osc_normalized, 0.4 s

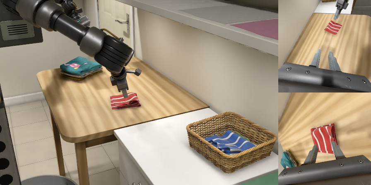R 469 -169 86, 32 41 -85, -17 -86 -48, 46. L 426 213 257, 33 -61 -72, -94 -13 -33, 26. Camera -36 -1467 691, 37 83 -40, 91 -42 -2

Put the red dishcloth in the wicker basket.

[0.072, 0.286, -0.003, -0.348, 0.060, -0.046, 0.16, 0.000, 0.000, 0.000, 0.000, 0.000, 0.000, 0.53]
